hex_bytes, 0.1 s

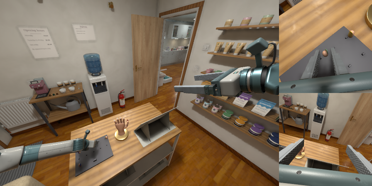R 211 171 368, -46 41 79, 83 -12 54, 128. L -401 810 486, -1 82 57, 100 3 -2, 32. Base. Camera 841, 0 52 86, 100 0 0

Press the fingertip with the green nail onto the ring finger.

800800800800800800000800800800800800800BF0800800800
